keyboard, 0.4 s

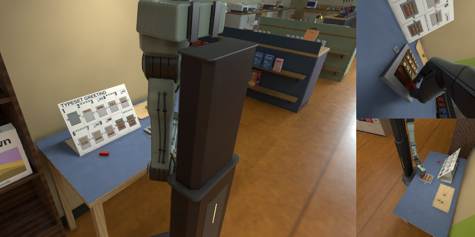R -12 789 1177, 35 83 43, -66 -10 74, 2, tips 20 41 148, 21 70 150, 8 54 76, -14 52 67. Base. Camera 835, 2 51 86, 100 -4 0

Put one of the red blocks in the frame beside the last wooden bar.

> a1 f2 w2 x2
